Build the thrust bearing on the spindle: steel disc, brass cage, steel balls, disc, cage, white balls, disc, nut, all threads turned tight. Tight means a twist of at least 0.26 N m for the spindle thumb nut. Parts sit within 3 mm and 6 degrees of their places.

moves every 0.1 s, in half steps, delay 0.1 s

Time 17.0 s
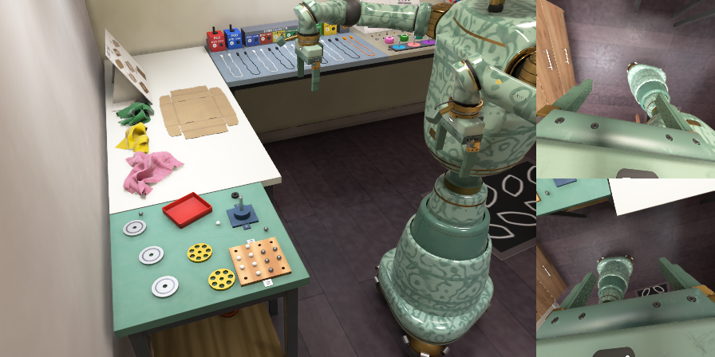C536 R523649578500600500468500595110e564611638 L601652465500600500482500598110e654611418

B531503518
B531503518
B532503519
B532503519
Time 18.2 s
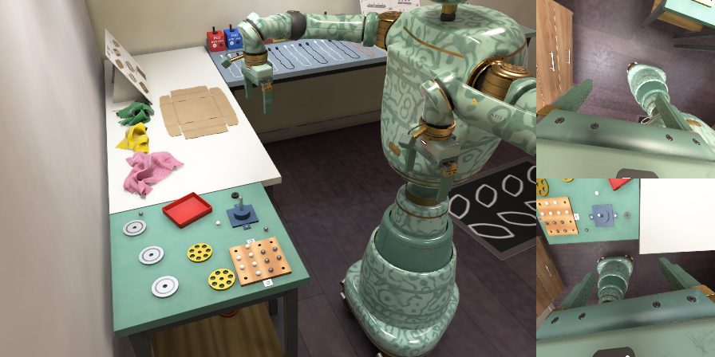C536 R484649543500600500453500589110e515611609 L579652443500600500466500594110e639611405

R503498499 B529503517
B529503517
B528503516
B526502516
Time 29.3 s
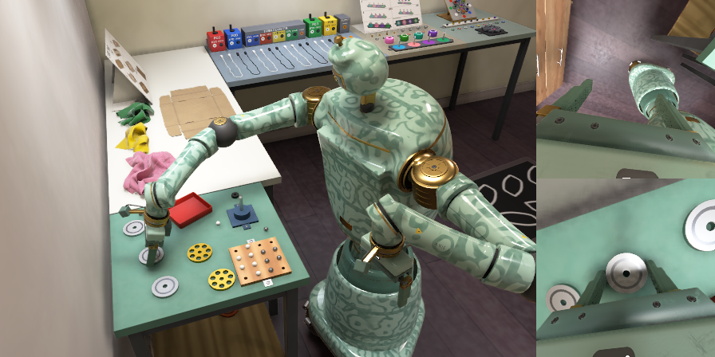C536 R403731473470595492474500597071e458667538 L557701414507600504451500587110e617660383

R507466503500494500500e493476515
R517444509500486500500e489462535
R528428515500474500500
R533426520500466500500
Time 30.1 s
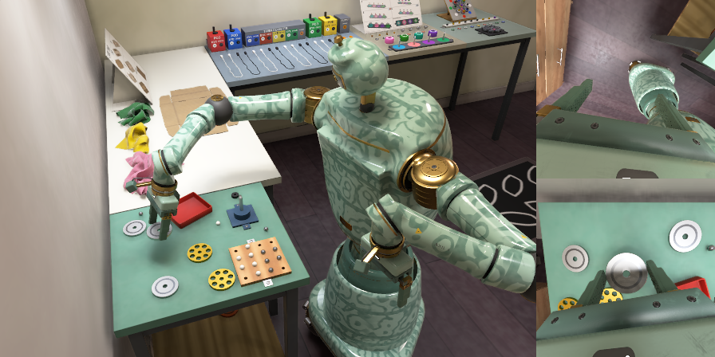C536 R413710478474595482444500583071e454656554 L556701414508600505451500587110e617660383

R551468530500462498500
R553480530500462498500
R555488533500462500500
R557494533500462500500
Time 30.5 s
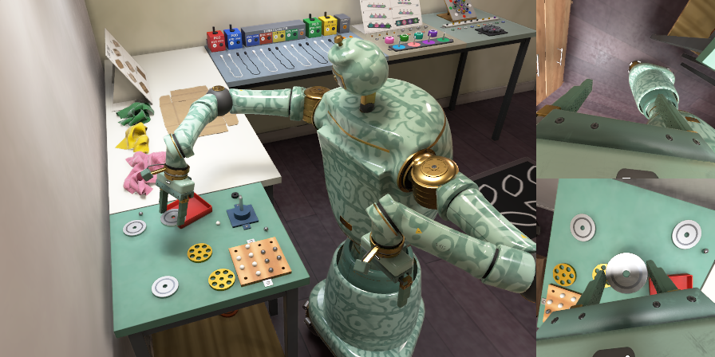C536 R423705484480595476424500565071e454654566 L557701414507600505451500587110e617660383

R557496533500462498500
R558498535500462498500
R560498536500462500500
R564498538500462500500
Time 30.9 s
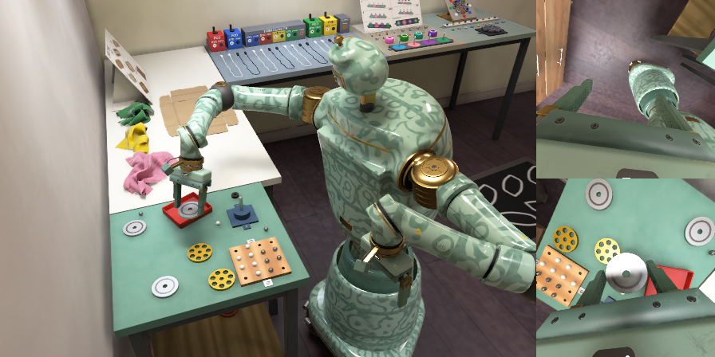C536 R436704492487595471408500539071e456656580 L556701414507600505451500587110e617660383

R568500541500462498500
R571500544500462498500
R575500547500466498500
R571500546500478500500e520496546
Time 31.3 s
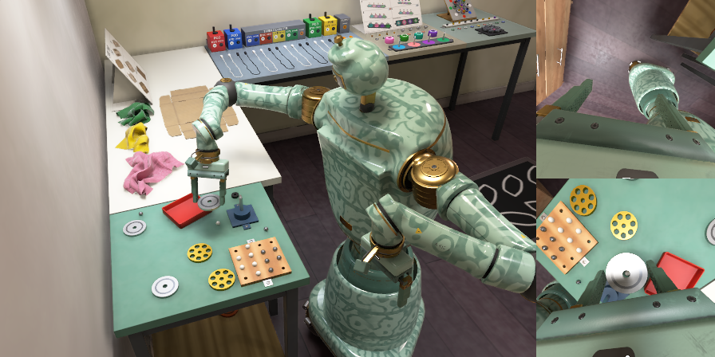C536 R451705501496595469401500514071e459658591 L556701414507600505451500587110e617660383

R560500538500488500500e517492538
R542502526
R525504517
R511502508
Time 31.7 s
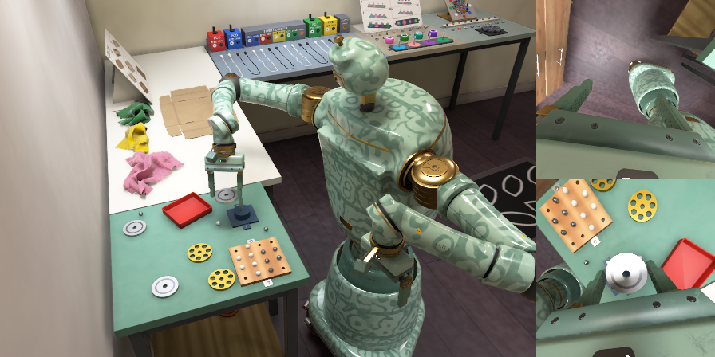C536 R460705507497595468400500509071e461657596 L557701414507600505451500587110e617660383

hold
hold
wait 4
R513498507
R526500515
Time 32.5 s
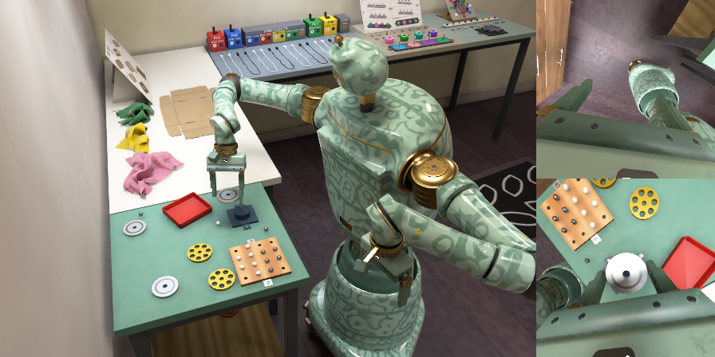C536 R460706507497595469400500509071e462657597 L557701414507600504451500587110e617660383

R534502523
R534504523
R529508518
R520514512
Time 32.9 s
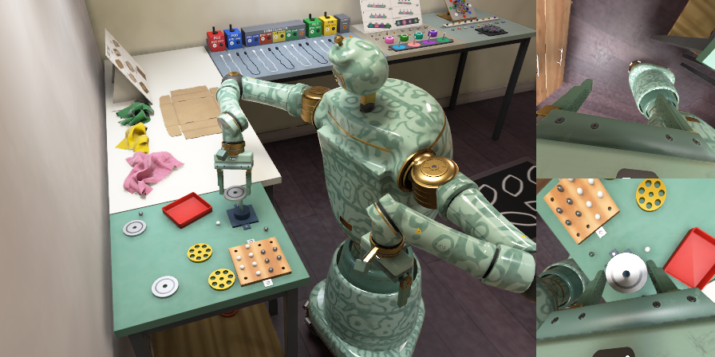C536 R466706511497595468400500509071e464657601 L557701414507600504451500587110e617660383

R511518506
R504522503
R502522502
R500524502
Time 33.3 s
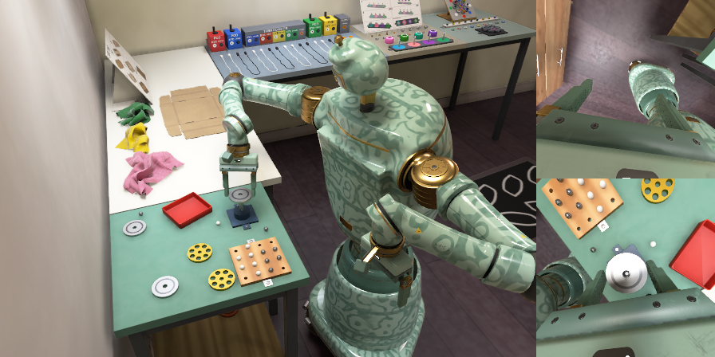C536 R469710513497595468400500509071e465659602 L557701414507600504451500587110e617660383

R500532500
R502540500
R502540500
R500538502
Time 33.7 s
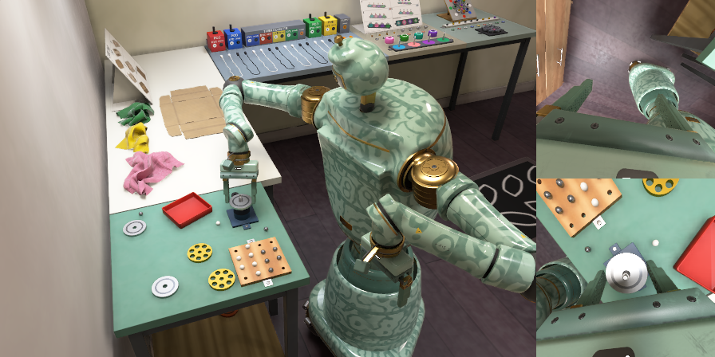C536 R469719513497595468400500509071e465664602 L557701414507600504451500587110e617660383

R500526502
R502514502
hold
hold
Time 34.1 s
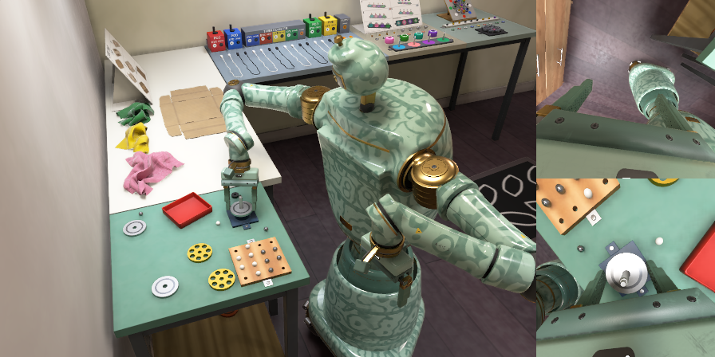C536 R469724513497595468400500508071e465665602 L557701414507600504451500587110e617660383

hold
R500500500502500500510
R500500500502500500508
hold
